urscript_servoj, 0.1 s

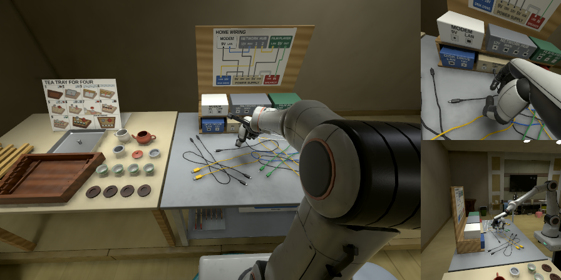R joints 6 4 119 7 19 6, 648 -11 82, 12 26 -96, 93 -37 1, 7, tips 24 46 154, 25 88 157, 9 61 105, -14 57 94, -31 56 84. Torso joints 378. Base. Head -2 42. Camera 25 153 651, 74 -3 -67, -3 -100 0
servoj([0.1123, 0.0712, 2.0815, 0.1274, 0.3298, 0.0995])
rq_move(242)
set_thumb([0.024, 0.046, 0.154])
set_index([0.025, 0.088, 0.157])
set_middle([0.009, 0.061, 0.105])
set_ring([-0.014, 0.057, 0.094])
set_little([-0.031, 0.056, 0.084])
set_torso([0.378])
set_base([0.000, 0.000, 0.0000])
set_head([-0.0344, 0.7320])

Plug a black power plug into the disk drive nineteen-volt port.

servoj([0.1188, 0.1099, 2.0402, 0.4409, 0.4043, -0.3497])
set_index([0.024, 0.087, 0.157])
set_ring([-0.014, 0.058, 0.093])
set_little([-0.030, 0.056, 0.084])
